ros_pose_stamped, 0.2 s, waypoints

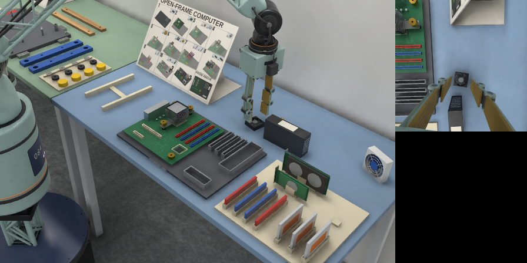R 893 67 841, 0 0 -100, 81 59 0, 64. Base. Camera 700 -1223 1744, 0 79 -61, 100 1 1
pose: {position: {x: 0.8934, y: 0.0671, z: 0.8411}, orientation: {x: 0.452, y: 0.892, z: 0.001, w: 0.001}}
gripper: {position: 0.0636}
base: {forward: 0.0000, left: 0.0000, turn_left: 0.000}

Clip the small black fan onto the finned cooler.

pose: {position: {x: 0.8923, y: 0.0671, z: 0.8197}, orientation: {x: 0.447, y: 0.895, z: -0.003, w: -0.001}}
base: {forward: 0.0002, left: -0.0003, turn_left: 0.000}
